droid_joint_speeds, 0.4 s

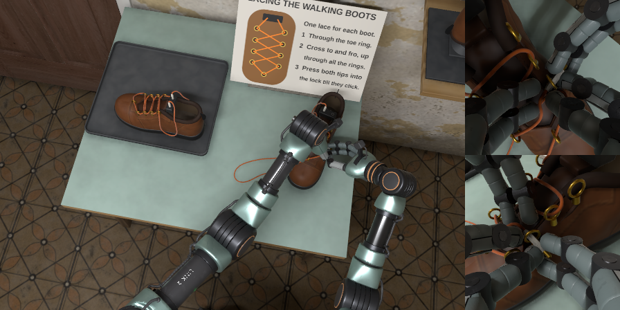R joints 54 -3 63 46 -86 44, 723 -36 851, 34 75 -57, 87 -48 -11, 0, tips 0 -8 146, 12 6 147, -12 1 146. L joints 71 -20 46 -2 -98 66, 717 2 868, 29 -18 -94, -66 -75 -6, 4, tips 0 11 146, 12 -10 147, -12 -10 147. Torso joints 490. Base. Camera 133 41 2144, 34 13 -93, 38 -93 1

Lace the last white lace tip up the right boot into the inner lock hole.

[0.01, 0.03, -0.03, 0.03, 0.00, -0.03, 1.00, 0.000, 0.000, 0.000, 0.000, 0.000, 0.000, 0.000, 0.000, 0.000, 0.00, 0.00, 0.01, 0.00, 0.00, 0.00, 0.97, 0.000, 0.000, 0.000, 0.000, 0.004, -0.001, 0.000, 0.003, -0.001, 0.000, 0.000, 0.000, 0.000]
